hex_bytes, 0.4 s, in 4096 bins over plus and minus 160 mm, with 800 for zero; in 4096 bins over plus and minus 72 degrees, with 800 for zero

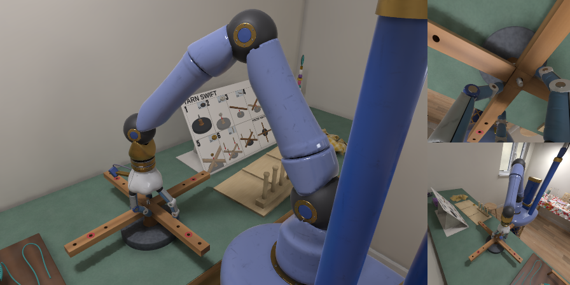R -173 562 648, -1 100 -1, 73 1 69, 81, tips 0 1 141, 57 39 147, -61 44 146. Base. Camera 1471, 0 47 88, 100 -1 0

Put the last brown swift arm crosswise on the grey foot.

7F97FF8247F27FA802897800800800800800800800800800800800800
